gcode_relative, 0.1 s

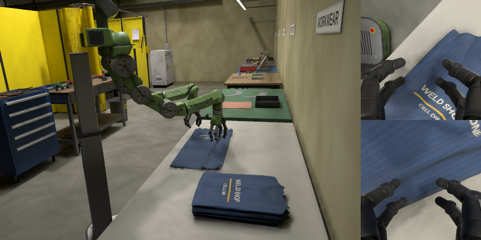R 609 -219 875, 3 1 -100, 91 42 3, 59, tips 18 -42 147, 18 33 147, -18 33 147, -18 -33 147. L 595 109 870, -2 0 -100, 100 9 -2, 60, tips 18 42 147, 18 -33 147, -18 -36 147, -18 35 147. Base. Camera -182 -1573 1448, 36 89 -28, 92 -39 -5

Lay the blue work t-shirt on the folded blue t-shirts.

T1 G91 G1 X0.5 Y0.6 Z0.4 A-0.1 B-0.3 C4.3 S48.9
T2 G91 G1 X-1.5 Y-3.0 Z0.4 A0.0 B0.0 C1.1 S49.3
T2 M100 (thumb) 0.0 -2.1 0.0
T2 M100 (index) 0.0 0.9 0.1
T2 M100 (middle) 0.0 -1.7 0.0
